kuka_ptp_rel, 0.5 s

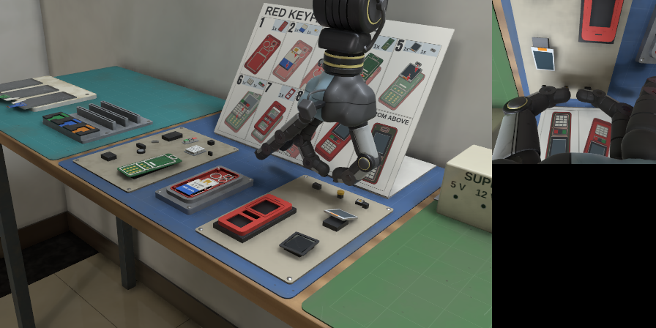R joints 40 56 17 82 -20 45 -88, 736 -404 40, 0 1 -100, 33 95 1, 9, tips 0 -18 157, 30 124 158, 0 14 159, -30 124 158. Torso joints 583. Camera -11 -569 398, 84 36 -41, 40 -92 3

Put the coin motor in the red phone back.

PTP_REL {A1 0.22, A2 1.59, A3 -0.07, A4 -2.52, A5 -0.01, A6 0.89, A7 -0.86}
GRIP(11.9)
SET_index({index_x 0.0, index_y 0.2, index_z -1.0})
SET_ring({ring_x 0.0, ring_y 1.0, ring_z -1.0})
